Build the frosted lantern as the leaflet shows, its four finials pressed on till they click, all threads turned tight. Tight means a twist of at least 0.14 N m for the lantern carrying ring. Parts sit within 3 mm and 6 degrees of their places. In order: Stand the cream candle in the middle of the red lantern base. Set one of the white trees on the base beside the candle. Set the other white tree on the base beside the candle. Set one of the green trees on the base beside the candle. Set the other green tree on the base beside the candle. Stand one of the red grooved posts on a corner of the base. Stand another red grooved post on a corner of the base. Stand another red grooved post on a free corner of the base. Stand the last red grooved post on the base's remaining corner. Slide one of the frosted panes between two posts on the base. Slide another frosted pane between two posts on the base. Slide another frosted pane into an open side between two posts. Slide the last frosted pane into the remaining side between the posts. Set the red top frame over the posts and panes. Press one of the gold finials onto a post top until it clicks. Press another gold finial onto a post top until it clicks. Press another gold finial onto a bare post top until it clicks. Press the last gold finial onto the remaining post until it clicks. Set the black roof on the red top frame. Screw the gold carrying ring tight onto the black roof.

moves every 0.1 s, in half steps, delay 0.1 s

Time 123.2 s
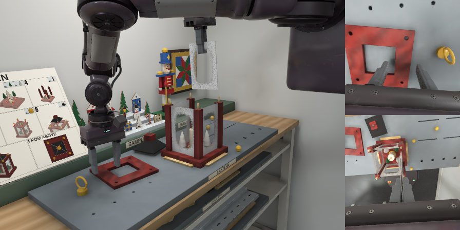C515 R525512486506600495565500576002e597427500 L452585435500600500425500434058e478480375

R504500499
hold
hold
hold
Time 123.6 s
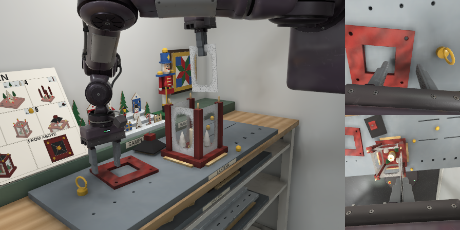C515 R525512486506600495565500576002e597427500 L452585435500600500425500434058e478480374

hold
R505500503
R505500503
hold
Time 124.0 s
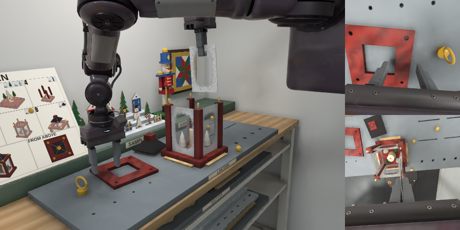C515 R525512486506600495565500576002e597427501 L452585435500600500425500434058e478480374

hold
R502510499500498500500
R501522498
R501526498
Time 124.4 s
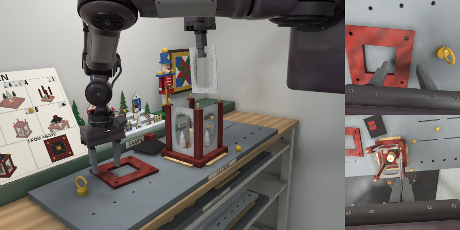C515 R525515486506600495564500577002e596428501 L452585435500600500425500434058e478480374

R502522499
R504516501
R504508501
R502504501
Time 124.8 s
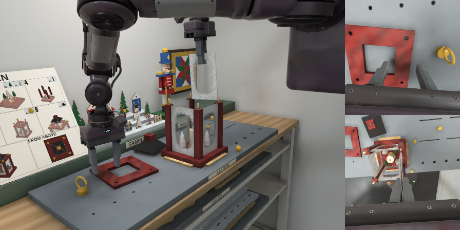C515 R525519486506600495564500577002e595430503 L452585435500600500425500434058e478480374

R499502502
R499504502
R502508501
R506510498502500501500
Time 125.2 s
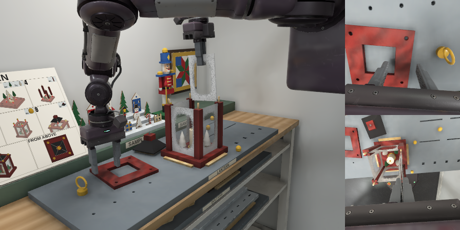C515 R524520487506600495564500577002e594431503 L452585435500600500425500434058e478480374

R509510495503500503500
hold
hold
hold
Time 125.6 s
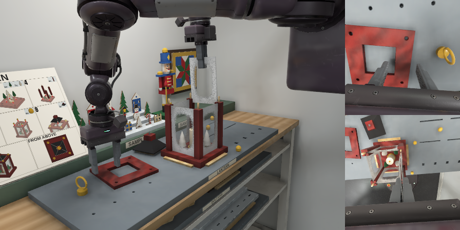C515 R525522486505600496564500577002e595431504 L452585435500600500425500434058e478480374

R502500501
R504502501501500502500
R508508498503500503500
R509516495506500505500
R508530493504500505500
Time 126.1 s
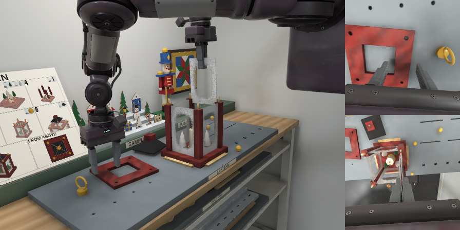C515 R525523486503600498564500577002e595432505 L452585435500600500425500434058e478480374

R507544496504500505500e491516511
R506562500e480524510
R504576501e473534513
R504584499e467542514
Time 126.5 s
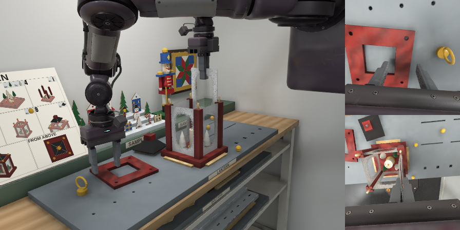C515 R526535485500600500564500577002e592437507 L452585435500600500425500434058e478480374

R504586499e466544512
R504574501e469540509
R504560501e475534506
R504542501e482524501
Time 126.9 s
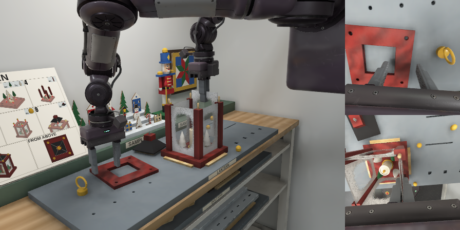C515 R526552485501600500564500576002e586445510 L452585435500600500425500434058e478480374

R504528499
R502512499
R502504501
hold
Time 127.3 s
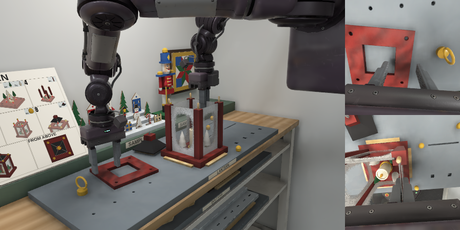C515 R526557485500600500564499577003e585447510 L452585435500600500425500434058e478480374

hold
R504504501500500500520 L502512499
L502526499
L502528499
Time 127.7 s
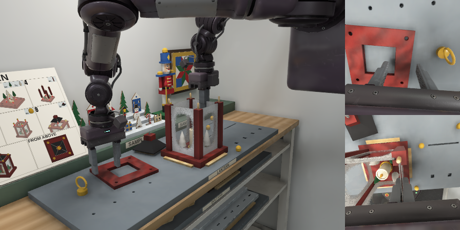C515 R526557485500600500564500577002e585447510 L452587435500600500425500434058e478482375

L502522499500498500460
L504512499500498500460
L504504499500500500460
hold
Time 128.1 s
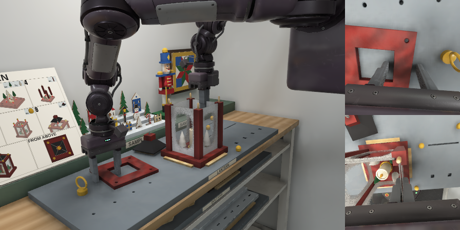C515 R526558485501600500564499577008e585447510 L452591435500600500425500434056e478484376

L502496499500500500460
L502496499500500500463
R502494499 L502492499
R502476501 L502474501
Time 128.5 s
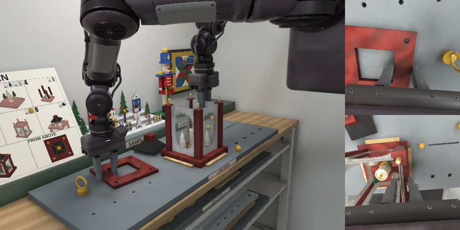C515 R526558485501600500564499577022e585447510 L452591435500600500425500434036e478484376

R502454501500500500516 L502450501
R504434499e507488496 L506424500e500462492
R506424500e525464492 L507404502500502500500e501452489
R518440511e534462494 L512390507500506500500e504450493
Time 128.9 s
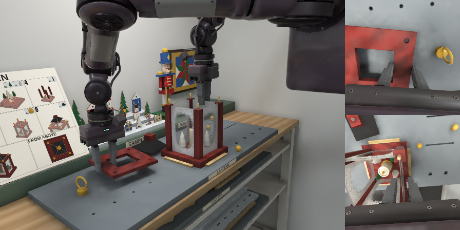C515 R526547485501600500564499577024e589441509 L452579435500600500425500434036e478476372

R532466524e538478507 L517386509500510500500e505450496
R547504538e539500524 L526386517498516501500e510440505
R559536549 L537392526498524501500e516426518
R569558554498500501500e546546553 L550400535499532498500e520424525
